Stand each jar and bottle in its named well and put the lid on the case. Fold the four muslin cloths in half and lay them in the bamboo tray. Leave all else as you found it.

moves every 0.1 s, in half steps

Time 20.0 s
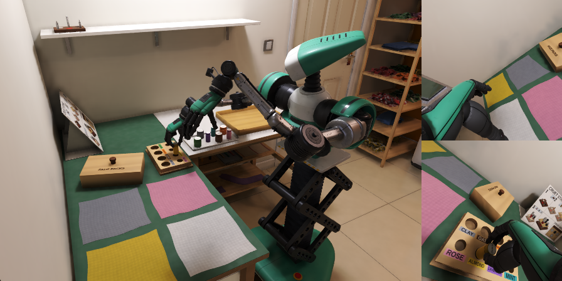C528 R453677579501600500405500468019t516531624i524563625m506566625r490543556l478542551e538645643 L489608478499600500586501550096t515512623i521394624m504394625r487393622l472396602e571607451

R500502502
R498504502500500502500
R498506502501500504500
R500506500
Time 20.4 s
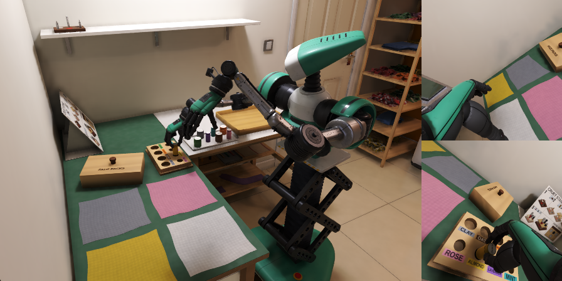C528 R452678579498600500405498468019t516531624i524563625m506566625r490543556l478542551e538646644 L489608478499600500586501550096t515512623i521394624m504394625r487393622l472396602e571607451

R500504500500500502500
hold
hold
hold
R500502500t502513496i498494498
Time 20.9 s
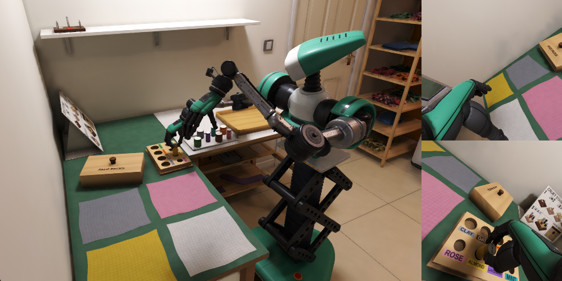C528 R452678579498600500405498468019t516531624i524563625m506566625r490543556l478542551e539646644 L489608478499600500586501550096t515512623i521394624m504394625r487393622l472396602e571607451

R500506500
R500510500
R502512500
R502512500
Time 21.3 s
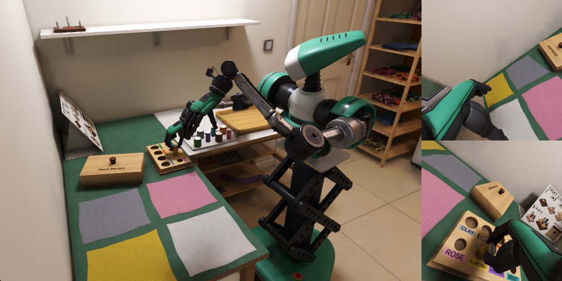C528 R452681579498600500405498468019t516530624i523564625m506566625r490543556l478542551e539647643 L489608478499600500586501550096t515512623i521394624m504394625r487393622l472396602e571607451

R500512500t500509498i500496499m500495498
R500510500
R500508498
hold
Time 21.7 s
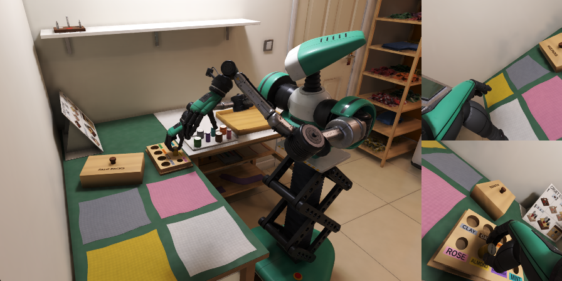C528 R452683579498600500405498468020t516530624i524563625m506566625r490543556l478542551e540647643 L489608478499600500586501550096t515512623i521394624m504394625r487393622l472396602e571607451

R500500500
hold
hold
Rt500507498i499497499m500496498
Rt500503500i500499500m500499500
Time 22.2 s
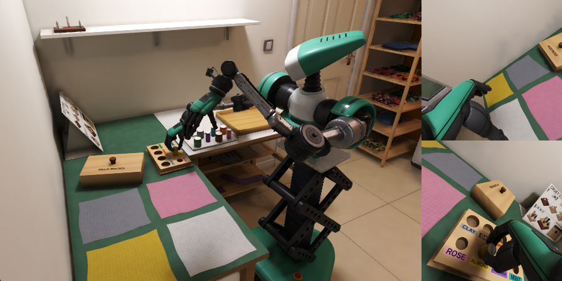C528 R452683579498600500405498468020t516530625i524564625m506566625r490543556l478542551e540648643 L489608478499600500586501550096t515512623i521394624m504394625r487393622l472396602e571607451

Rt500499500i500501500m500501500
Rt500499500i500501500m500501500
Rt500498500i500502500m500502500
Rt500498500i500503500m500502500
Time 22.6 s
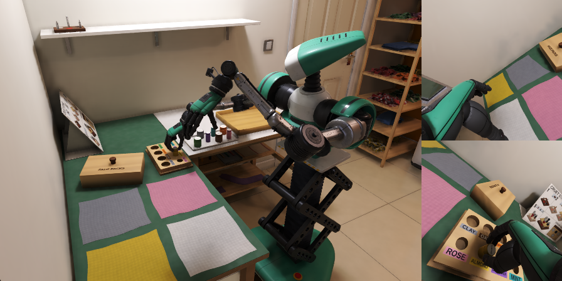C528 R452683579498600500405498468024t516527625i524565625m506568625r490543556l478542551e540648643 L489608478499600500586501550096t515512623i521394624m504394625r487393622l472396602e571607451

Rt500494500i500506500m500505500r500499501l500499501
Rt499494500i500506500r500497503l500500503
Rr500498506l500499504
Rl501497504
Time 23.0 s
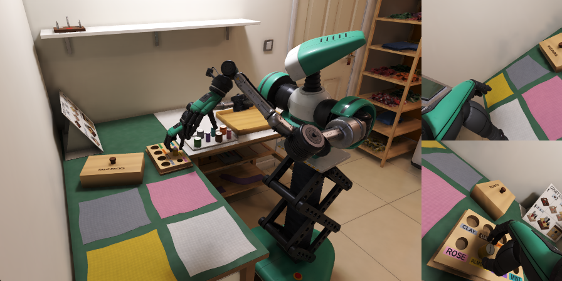C528 R452683579498600500405498468035t515522625i524572625m506572625r490540560l478541554e540648643 L489608478499600500586501550096t515512623i521394624m504394625r487393622l472396602e571607451

Rr500500503l501498505
Rr500500502
Rr500500502
Rr500500502l500500502
Rr500500502
Rr500500502
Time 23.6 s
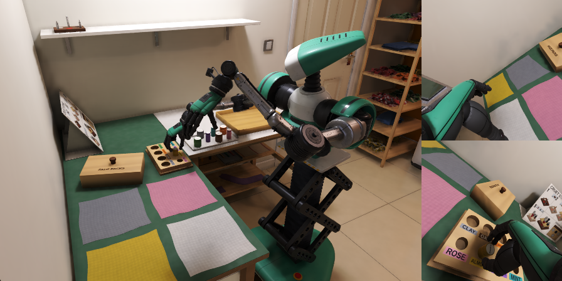C528 R452683579498600500405498468036t515521625i524572625m506572625r490540565l478539560e540648643 L489608478499600500586501550096t515512623i521394624m504394625r487393622l472396602e571607451

hold
R500498500
R500484500
R502466502
R506448509
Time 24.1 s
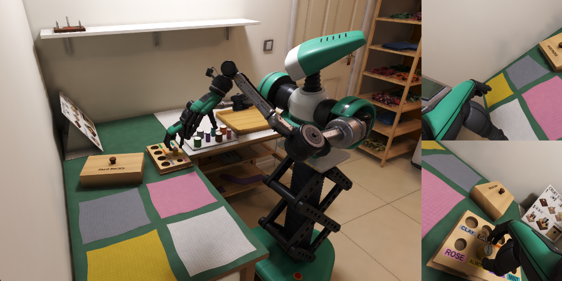C528 R452680579497600500405498468036t515521625i524572625m506572625r490540566l478539560e539646644 L489608478499600500586501550096t515512623i521394624m504394625r487393622l472396602e571607451

R516444520500498500500t500498500i500502500m500502500
R531460539500496500500t500492500i500508500m500508500
R545482558500494498500t500491500i500509500m500509500
R551496570501494496500
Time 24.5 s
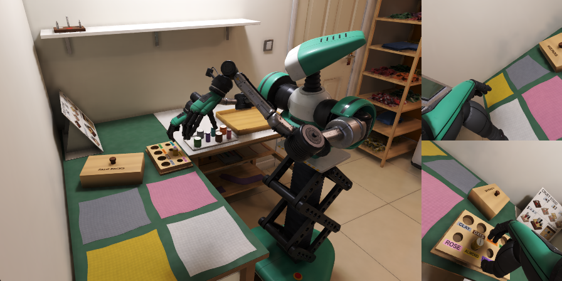C528 R458671587497600499406497466049t515515625i524579625m506579625r490540566l478539560e546647647 L489609478499600500586501550096t515512623i521394624m504394625r487393622l472396602e571607451

R551498572500494498500
R551500572500492498500
R553500572502492498500
R553500570503494496500
